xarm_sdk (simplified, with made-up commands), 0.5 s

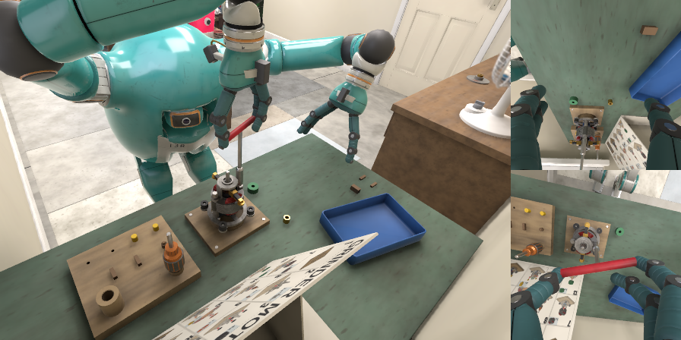R 475 -26 245, -1 2 -100, -34 94 3, 74, tips 0 -49 145, 12 56 146, -12 27 145. L 470 225 131, 5 -42 -90, 99 11 1, 126, tips 0 75 145, 12 -74 147, -12 -74 147. Base. Camera 854 -263 526, -62 45 -65, 54 84 7
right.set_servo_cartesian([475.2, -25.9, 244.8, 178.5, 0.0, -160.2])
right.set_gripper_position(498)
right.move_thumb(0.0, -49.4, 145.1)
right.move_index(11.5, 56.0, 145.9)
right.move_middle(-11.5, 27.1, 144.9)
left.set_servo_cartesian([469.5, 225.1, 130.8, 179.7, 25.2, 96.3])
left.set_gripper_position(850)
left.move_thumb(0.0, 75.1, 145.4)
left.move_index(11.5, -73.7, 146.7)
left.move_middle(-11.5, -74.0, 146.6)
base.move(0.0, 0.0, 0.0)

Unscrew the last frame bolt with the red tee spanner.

right.set_servo_cartesian([475.7, -26.2, 265.1, 178.6, -0.1, -160.7])
right.set_gripper_position(401)
right.move_thumb(0.0, -28.5, 144.1)
right.move_index(11.5, 22.5, 143.3)
right.move_middle(-11.5, 27.3, 144.9)
left.set_servo_cartesian([470.0, 225.1, 130.5, 179.7, 25.2, 96.3])
left.move_index(11.5, -74.0, 146.6)
base.move(0.1, 0.0, 0.0)
